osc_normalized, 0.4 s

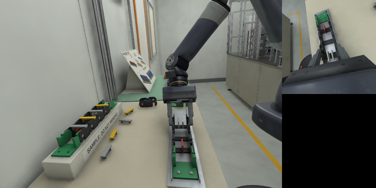R 481 -17 923, 19 62 -76, 95 -30 -1, 53. Base. Camera 641 442 1179, -8 -95 -30, -99 12 -11

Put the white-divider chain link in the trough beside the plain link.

[-0.008, 0.000, -0.108, 0.000, 0.000, 0.000, 0.19, 0.000, 0.000, 0.000]
